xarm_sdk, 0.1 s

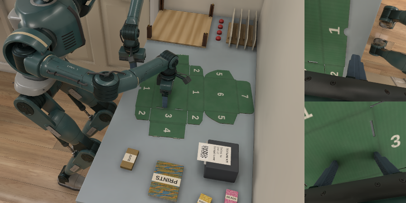R 527 -44 15, 0 0 -100, 0 -100 0, 90. L 356 51 54, 3 0 -100, -100 0 -3, 0. Base. Camera 660 -999 995, -14 68 -72, 98 20 0
right.set_servo_cartesian([527.0, -44.1, 14.9, -180.0, 0.0, 0.1])
right.set_gripper_position(694)
left.set_servo_cartesian([355.5, 51.0, 53.6, -178.3, 0.2, -90.2])
left.set_gripper_position(0)
base.move(0.0, 0.0, 0.0)

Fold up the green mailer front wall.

right.set_servo_cartesian([527.5, -45.0, 11.5, -179.6, 0.1, 0.1])
right.set_gripper_position(695)
left.set_servo_cartesian([356.2, 51.5, 52.3, -178.6, 0.2, -90.2])
base.move(0.2, 0.1, 0.0)
